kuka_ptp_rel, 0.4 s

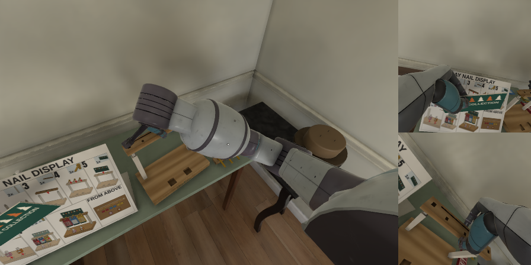R joints 51 27 -47 130 14 -107 33, 578 -58 1035, 11 -26 -96, 96 28 4, 16, tips 21 34 153, 23 85 154, 9 56 79. L joints -27 40 45 137 79 -56 38, 406 393 1060, 23 -70 -68, -95 -31 1, 0, tips 22 -51 153, 25 -69 154, 9 -56 79. Torso joints 537. Base. Camera 140 -29 1511, 60 -25 -76, -38 -92 0

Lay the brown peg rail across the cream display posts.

R: PTP_REL {A1 -0.26, A2 -0.10, A3 -0.73, A4 -0.54, A5 -0.89, A6 -0.13, A7 0.18}
R: GRIP(1.3)
